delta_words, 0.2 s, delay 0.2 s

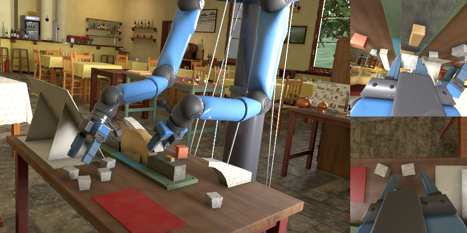R -276 364 1040, -35 83 -43, -77 0 64, 64. L -35 332 1125, -44 74 52, -77 0 -64, 39. Base. Camera 1227, 2 20 98, 100 -8 0

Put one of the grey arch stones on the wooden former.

R left 4 down 11 near 5 L right 1 down 3 away 2 close 11 B500500500
